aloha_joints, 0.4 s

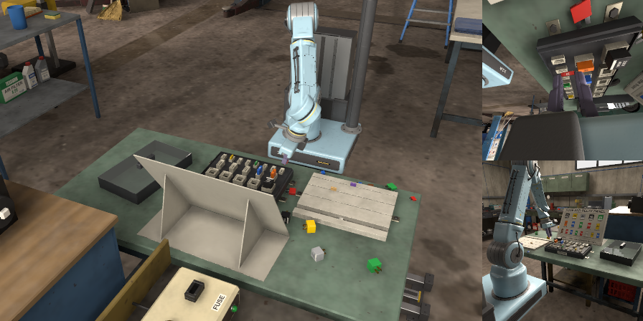R joints -4 21 15 117 -41 59 -71, 467 69 104, -1 -25 -97, 100 0 -1, 18. Torso joints 489. Base. Camera 1688 454 941, -76 -34 -56, -41 91 -1
[-0.066, 0.368, 0.264, 2.040, -0.708, 1.035, -1.233, 0.25, 0.489, 0.000, 0.000, 0.000]

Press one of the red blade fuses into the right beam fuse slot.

[0.355, 0.310, 0.358, 2.108, -0.310, 0.884, -1.760, 0.00, 0.489, 0.000, 0.000, 0.000]
